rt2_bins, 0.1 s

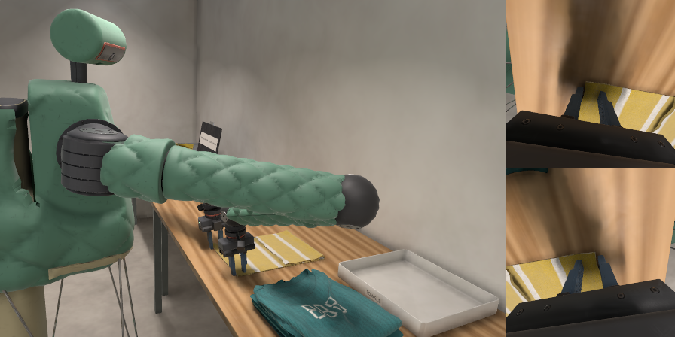R 517 -15 15, 11 0 -99, -99 -1 -11, 28. L 516 201 15, 11 0 -99, 99 0 11, 28. Base. Camera 29 -1081 644, 43 87 -23, 90 -43 5

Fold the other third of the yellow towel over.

0 129 128 128 128 128 128 200 129 127 128 128 128 128 202 128 128 128
